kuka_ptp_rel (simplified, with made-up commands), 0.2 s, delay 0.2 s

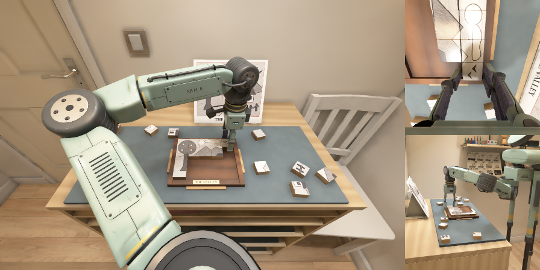R joints -48 107 78 117 -111 -92 19, 629 -97 49, 0 0 -100, 100 0 0, 46. Torso joints 596. Base. Head 0 45. Camera 238 0 468, 71 0 -70, 0 -100 0

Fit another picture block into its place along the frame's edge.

PTP_REL {A1 -0.12, A2 1.89, A3 -1.25, A4 -0.95, A5 -2.19, A6 -0.48, A7 0.01}
SET_torso({t1 -1.8})
